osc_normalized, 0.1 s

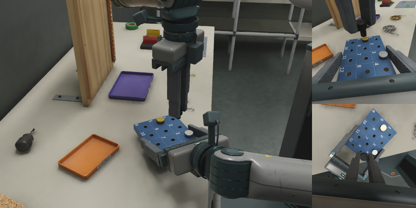R 514 -67 142, 0 2 -100, -93 -36 -1, 20. L 513 -99 41, -18 -91 -37, -98 20 0, 120. Camera 892 385 535, -48 -69 -54, -81 58 -1

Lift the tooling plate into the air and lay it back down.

[0.012, 0.032, -0.013, 0.000, 0.000, 0.000, 1.00, 0.000, 0.002, 0.069, 0.011, 0.001, 0.003, -0.50]
